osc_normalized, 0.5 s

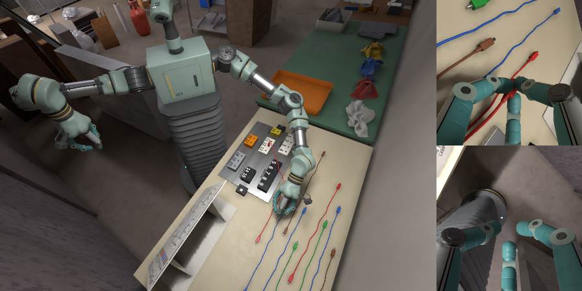R 365 -371 428, 0 0 -100, -65 -76 0, 23, tips 0 -20 147, 17 9 146, -17 9 146. L 681 250 63, 49 -55 -68, 44 -51 74, 9, tips 0 15 147, 9 2 141, -14 0 144. Base. Camera 899 9 947, -59 7 -80, 25 96 -10

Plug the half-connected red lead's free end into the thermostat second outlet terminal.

[-0.001, -0.003, -0.001, 0.000, 0.000, 0.000, 0.68, 0.000, 0.000, 0.000, 0.000, 0.000, 0.000, 0.000, 0.000, 0.000, -0.100, -0.030, 0.385, 0.263, 0.204, -0.116, 1.00, 0.000, 0.000, 0.000, 0.000, 0.000, 0.000, 0.000, 0.000, 0.000, 0.000, 0.000, 0.000]
